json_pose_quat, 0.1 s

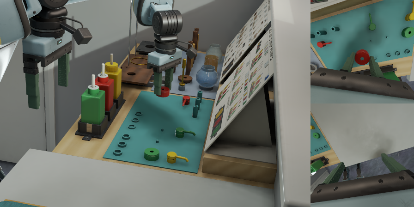R 443 -263 308, 0 0 -100, 0 -100 0, 110. L 540 261 123, 1 0 -100, -36 -93 0, 41. Base. Camera 887 -1062 717, -24 87 -43, 95 30 6
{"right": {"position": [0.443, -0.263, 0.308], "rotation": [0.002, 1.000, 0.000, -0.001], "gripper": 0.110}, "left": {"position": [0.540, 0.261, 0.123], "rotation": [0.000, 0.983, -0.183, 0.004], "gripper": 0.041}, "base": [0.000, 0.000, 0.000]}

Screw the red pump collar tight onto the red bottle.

{"right": {"rotation": [0.002, 1.000, 0.000, 0.000]}, "left": {"position": [0.492, 0.255, 0.157], "rotation": [0.001, 0.992, -0.123, -0.002], "gripper": 0.031}}
